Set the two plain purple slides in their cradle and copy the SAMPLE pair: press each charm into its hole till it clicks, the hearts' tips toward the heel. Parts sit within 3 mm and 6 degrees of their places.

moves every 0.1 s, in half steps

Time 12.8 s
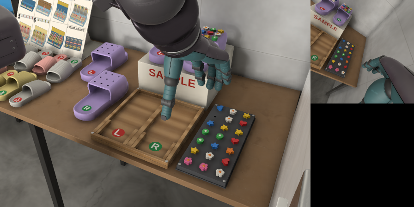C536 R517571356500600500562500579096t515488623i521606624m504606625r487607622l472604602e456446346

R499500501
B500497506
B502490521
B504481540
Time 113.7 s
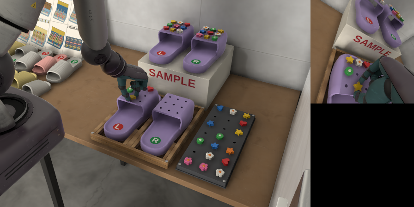C536 R486638454503600503574496567010t515528625i515562626m506544569r490541560l478540555e468502410

Rt500494500i500509500m500500501r500500501l500500501
Ri499508500m500500502r500499503l500500502
R500498497t500499500i499504500m500499503r500499504l500500503
Rm500499503r500499503l500500502
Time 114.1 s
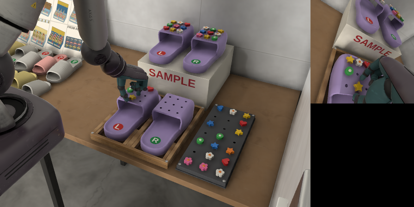C536 R486638454503600502574496567019t515523625i515570626m506544570r490541562l478540556e468502410

Rm500500502r500500502l500500502
Rm500500502r500500502
hold
Rm500500502l501499501
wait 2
R499492499
R499484499
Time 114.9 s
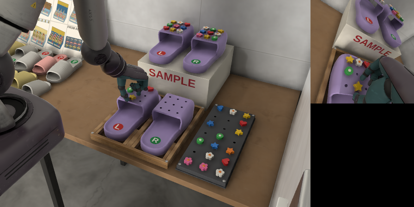C536 R486638454503600503574496567017t515524625i515570626m506543574r490540566l479539559e468502409

R500470497
R507460493
R531462474
R554472452
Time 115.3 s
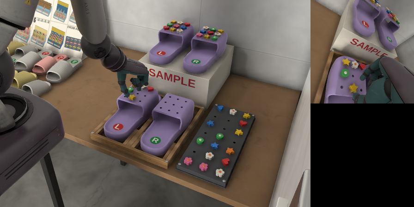C536 R487632453503600503574496567017t515524625i515570626m506543574r490540566l479539559e464498405

R579486429
R595494417
R602502410
R605508407e560518397
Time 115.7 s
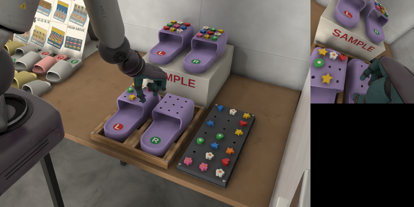C536 R501631441503600502574496567017t515524625i515570626m506543574r490540566l479539559e471497392

R604516409e563528395
R604524409e564538393
R601534411e566548395
R598544414e564558396
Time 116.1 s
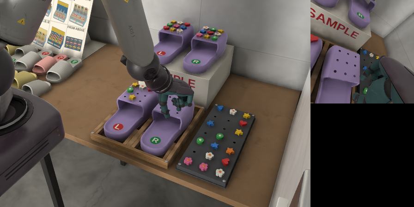C536 R517634428502600502574497567017t515524625i515570626m506543574r490540566l479539559e481503375

R596550416e560568397
R595554417e554574397
R588554421e544576401
R577552430e536576412
